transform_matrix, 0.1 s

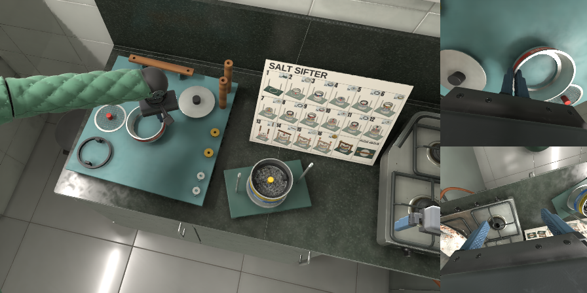R 549 -424 304, 0 0 -100, 0 100 0, 110. L 783 303 85, 0 0 -100, -48 88 0, 6. Camera 333 3 1088, 37 9 -93, 24 -97 0
right matrix: -1.000 0.001 -0.003 0.549 0.001 1.000 0.000 -0.424 0.003 0.000 -1.000 0.304; gripper: 0.110
left matrix: -0.880 -0.475 0.000 0.783 -0.475 0.880 0.005 0.303 -0.002 0.004 -1.000 0.085; gripper: 0.006

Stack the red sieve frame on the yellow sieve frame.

right matrix: -1.000 0.001 -0.003 0.548 0.001 1.000 0.000 -0.423 0.003 0.000 -1.000 0.304
left matrix: -0.870 -0.494 -0.001 0.780 -0.494 0.870 0.006 0.287 -0.001 0.006 -1.000 0.119; gripper: 0.000
